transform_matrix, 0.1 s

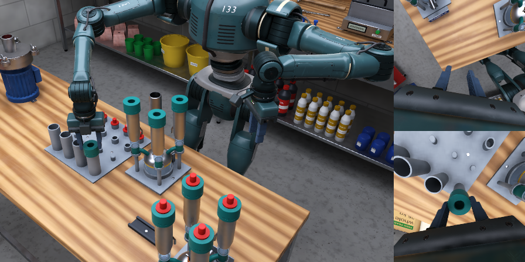R 545 -177 125, 0 1 -100, -69 72 0, 48. L 357 322 306, 0 0 -100, -62 -79 0, 38. Base. Camera 1140 658 949, -65 -45 -61, -59 81 4
right matrix: -0.723 -0.691 -0.001 0.545 -0.691 0.723 0.005 -0.177 -0.003 0.004 -1.000 0.125; gripper: 0.048
left matrix: 0.787 -0.617 0.000 0.357 -0.617 -0.787 0.001 0.322 0.000 -0.001 -1.000 0.306; gripper: 0.038
base: 0.000 0.000 0.000

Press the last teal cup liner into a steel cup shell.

right matrix: -0.724 -0.690 -0.001 0.545 -0.690 0.724 0.005 -0.178 -0.003 0.004 -1.000 0.125; gripper: 0.037
